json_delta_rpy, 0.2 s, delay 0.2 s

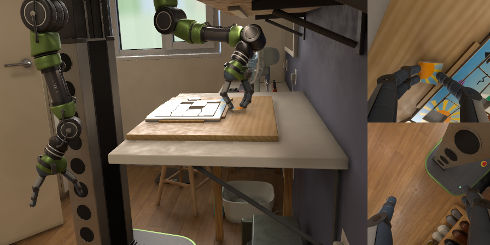R -105 -266 669, -8 11 -99, 67 74 3, 126, tips 0 -75 146, 12 74 147, -12 74 147. L 417 104 906, 1 1 -100, -78 -62 -1, 30, tips 0 23 145, 12 -24 147, -12 -24 147. Base. Camera 669 -1126 1166, -34 91 -25, 94 33 -5

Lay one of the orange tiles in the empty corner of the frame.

{"left": {"position": {"x": -30.4, "y": 5.7, "z": 4.5}, "rotation": {"roll": 3.1, "pitch": -3.9, "yaw": -4.7}, "grip": 0.12}}
